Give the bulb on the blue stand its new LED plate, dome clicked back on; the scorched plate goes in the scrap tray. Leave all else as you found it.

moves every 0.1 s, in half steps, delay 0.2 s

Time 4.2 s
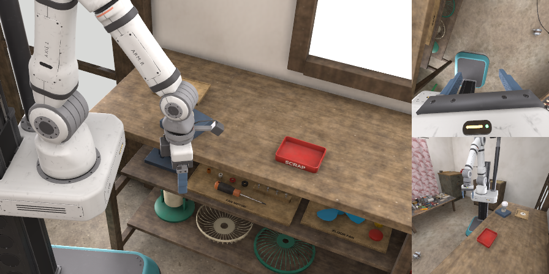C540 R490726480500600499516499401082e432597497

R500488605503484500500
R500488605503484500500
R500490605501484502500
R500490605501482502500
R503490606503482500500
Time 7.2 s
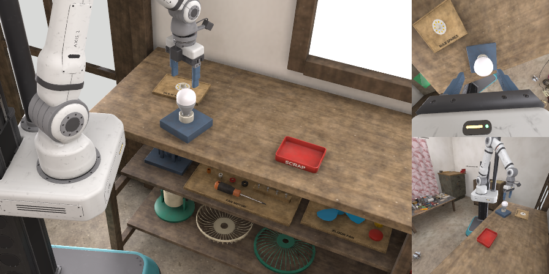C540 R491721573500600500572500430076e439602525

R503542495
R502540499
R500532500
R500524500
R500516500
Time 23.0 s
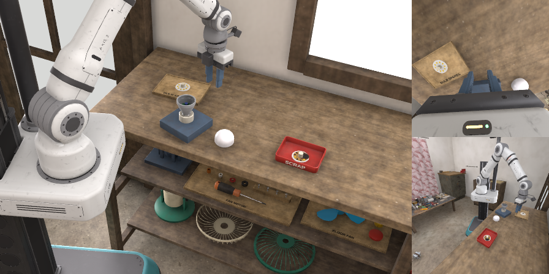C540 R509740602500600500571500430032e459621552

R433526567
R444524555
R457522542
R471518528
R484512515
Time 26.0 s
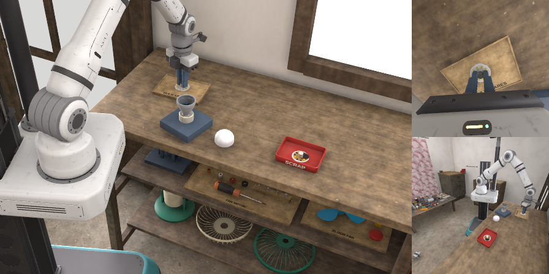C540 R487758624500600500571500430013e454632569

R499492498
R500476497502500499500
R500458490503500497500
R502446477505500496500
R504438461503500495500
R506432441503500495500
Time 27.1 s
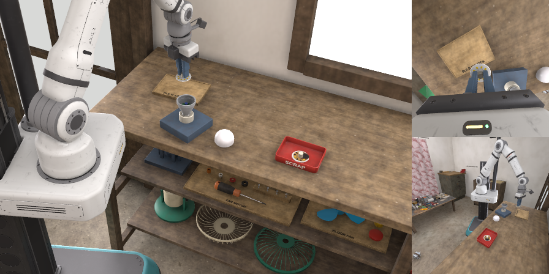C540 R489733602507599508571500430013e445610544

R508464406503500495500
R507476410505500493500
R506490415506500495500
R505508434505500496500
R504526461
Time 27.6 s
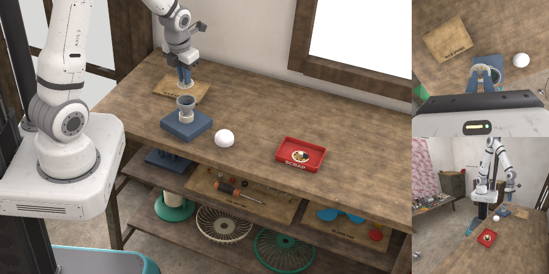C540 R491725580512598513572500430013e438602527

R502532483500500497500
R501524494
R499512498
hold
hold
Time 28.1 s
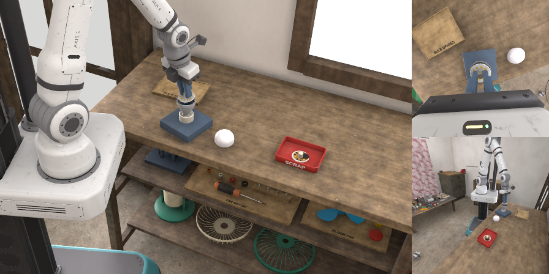C540 R491731572514598515572500430013e439601524

hold
R500506500
R500512500
R500514500
R500510500498500501500
R500508500495500507500
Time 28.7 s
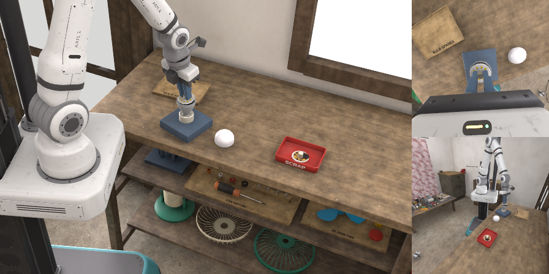C540 R491733572514598514572500430013e441602526

R500508500490500510500
R500508500487500513500
R500506500486500514500
R501506502486500514500
R501504502488500510500
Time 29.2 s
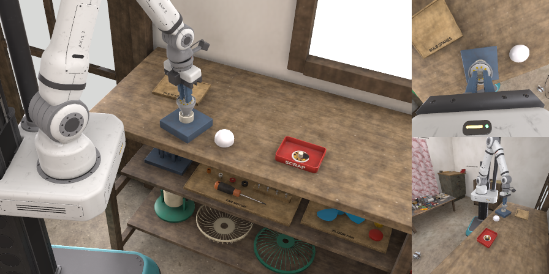C540 R491736572506600507572500430013e445604530

R500504500494500505500
R500502500
hold
hold
R499502498500500500510
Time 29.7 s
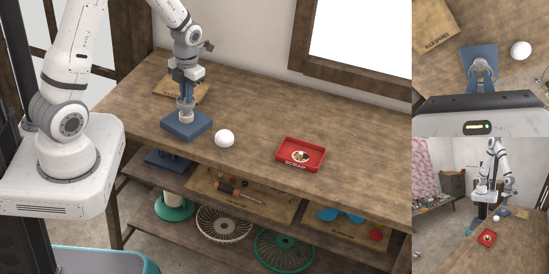C540 R491736572500600500572500430013e447606532

R499502498500500500508
hold
hold
R500490500
R500474500
R507458497
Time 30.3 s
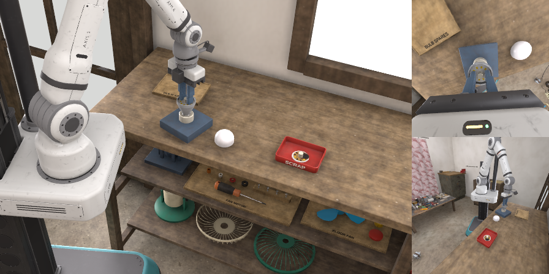C540 R491737572500600500572500430021e447606532

R518446491
R539458476
R564490458
R581526450
R579550451
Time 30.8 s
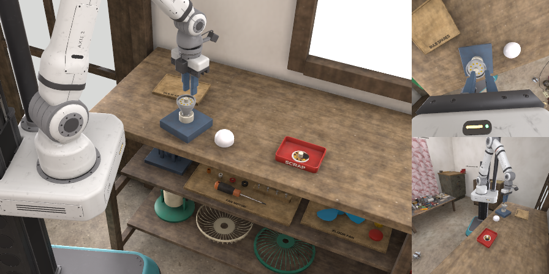C540 R497726568500600500572500430021e446604526

R570558456
R561562461
R549558468
R536550478
R521538485
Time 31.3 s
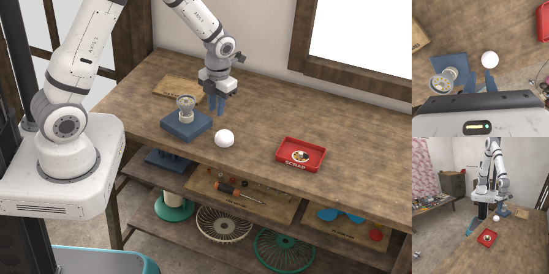C540 R517740556500600500572500430021e464612528

R511524494
R503512497
R502504499
hold
hold
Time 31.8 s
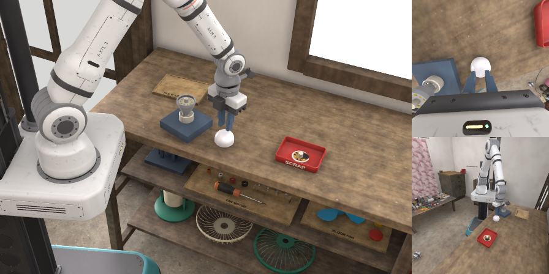C540 R521748553500600500572500430021e469616529

hold
R500502500500500500540
R500506500500500500540
R500510500500500500540
R500512500500500500540
R500518500500500500535
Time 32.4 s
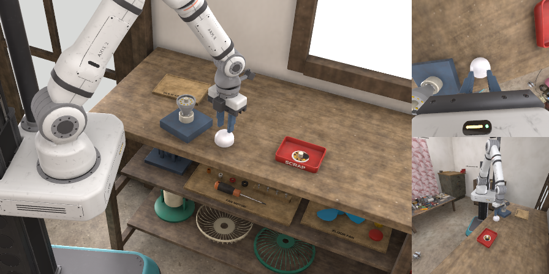C540 R521748553500600500572500430034e469616529

R500522500
R500526500
R499528498
R500526500
R500522500
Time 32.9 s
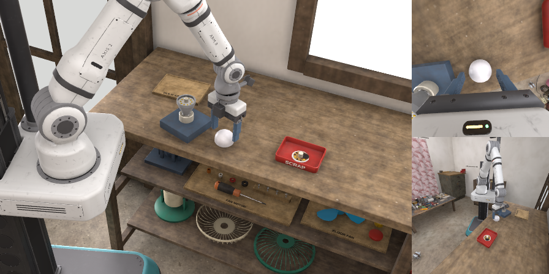C540 R521755553500600500572500430074e474620531

R498516501
R500510500
hold
hold
hold
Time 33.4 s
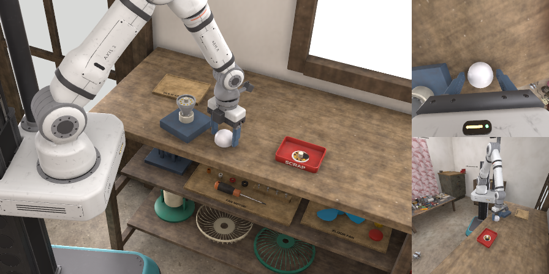C540 R521759553500600500572500430074e476622532

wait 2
R500500500501500502491
hold
R500500500500500500500
hold
R498500501500500500491
hold
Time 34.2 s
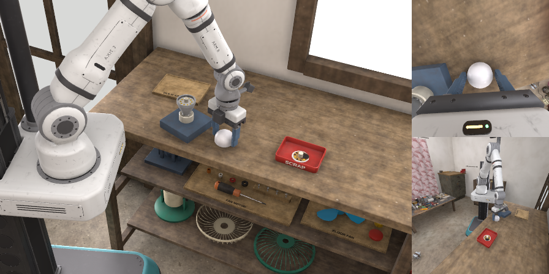C540 R521759553500600500572500430065e476622532

R500500500500500500491
hold
hold
hold
R500492500
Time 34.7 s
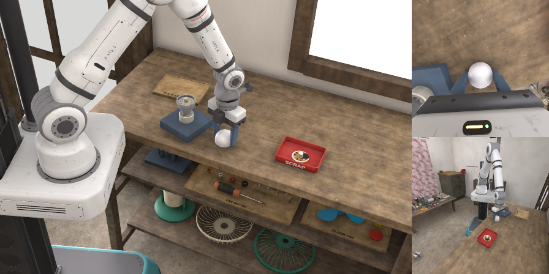C540 R521759553500600500572500430056e476622532

R500476500
R496458501
R493440503
R486426509
R476416515
R462414523
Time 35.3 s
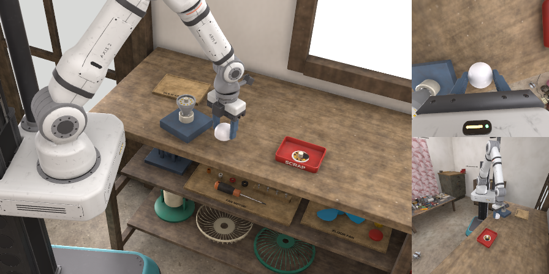C540 R521751554500600500572500430056e471617530

R450420533
R439432539
R430446544
R427466546
R428484545
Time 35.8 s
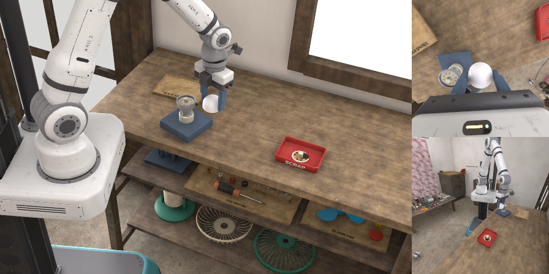C540 R507728562500600500572500430056e449604525

R442504537
R460520527
R477526516
R491520508500500500500
R497510500
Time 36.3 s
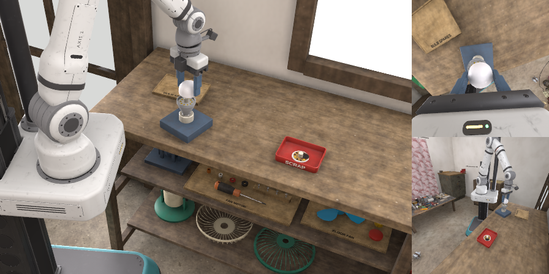C540 R493727571500600500572500430056e443603527

hold
hold
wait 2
R500506500500500500490
R500510500
R500512500
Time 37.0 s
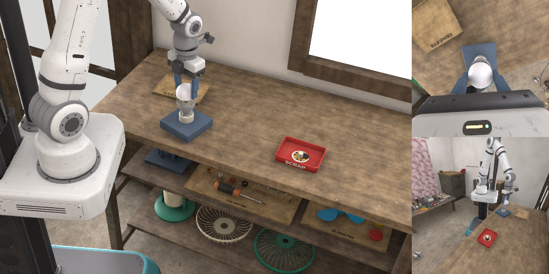C540 R491729572500600500572500430056e444604529

R500512500
R500512500
R500512500
R500514500
R500516500
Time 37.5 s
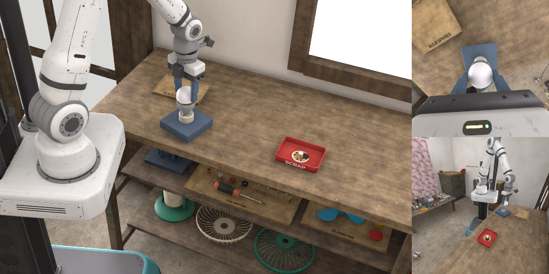C540 R491733572500600500572500430056e446605531

R500516500
R499520498
R499524498
R499528498
hold
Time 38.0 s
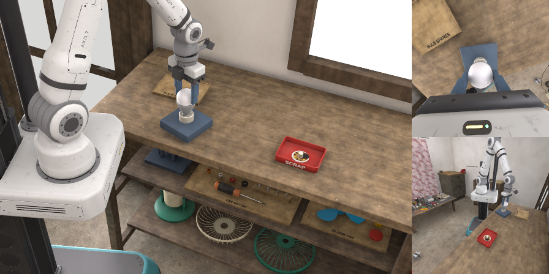C540 R492734572500600500572500430056e447605531

hold
hold
R499516498
R499508498
R499502498
R499496498
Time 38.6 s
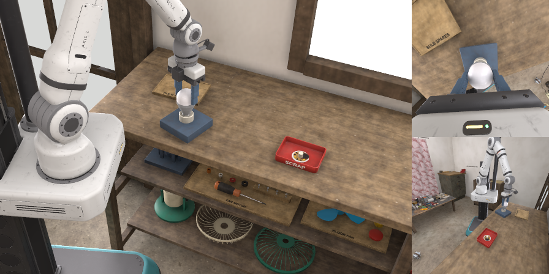C540 R492735572500600500571500430056e447606531

hold
R499494498
hold
hold
R500500500500500500500
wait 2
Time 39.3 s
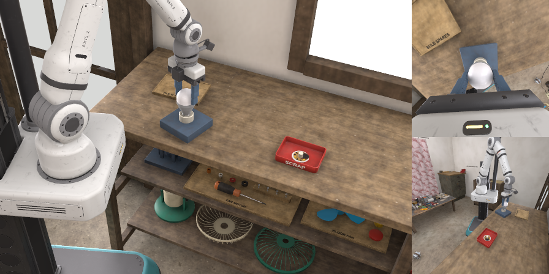C540 R492735572500600500571500430056e447605531

hold
R499500498500500500530
hold
hold
hold
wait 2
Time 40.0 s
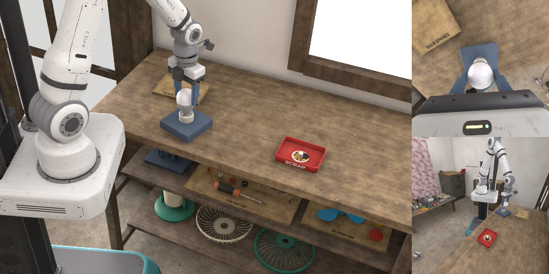C540 R491735572500600500571500430070e447605531

hold
hold
R500492500
R500474500
R500454500
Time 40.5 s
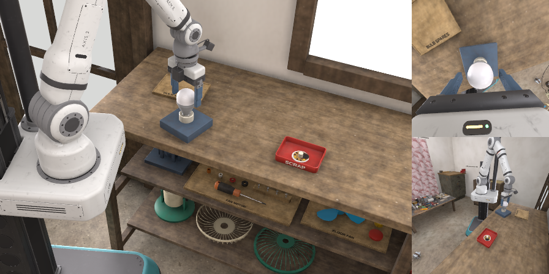C540 R491734572500600500571500430086e446605531

R500438500
R500430500
R499432498
R500440500
R500456500
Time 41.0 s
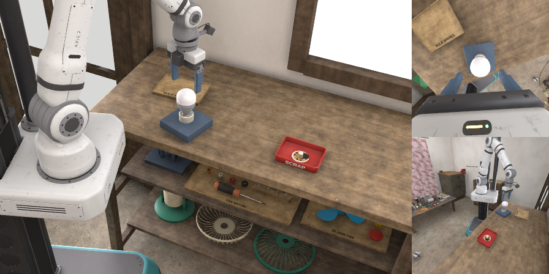C540 R491718572500600500571500430086e438601523

R500472500
hold
hold
hold
R500500500
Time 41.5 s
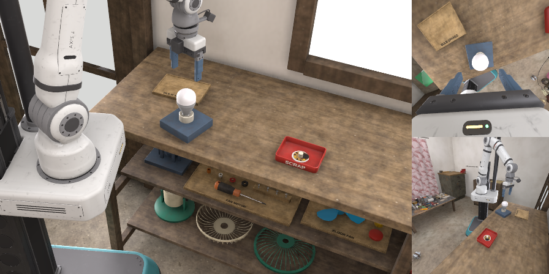C540 R491712572500600500571500430086e435599520

hold
hold
hold
hold
hold
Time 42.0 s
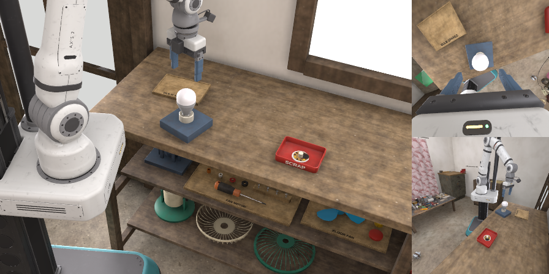C540 R491712572500600500571500430086e435599521

hold
hold
hold
hold
hold
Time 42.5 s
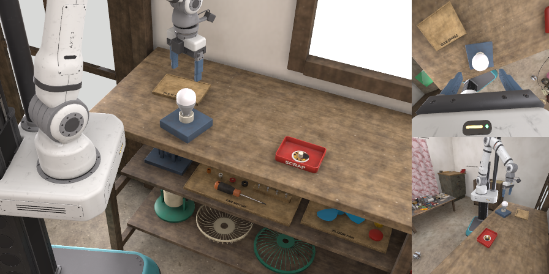C540 R491712572500600500571500430086e435599521

done
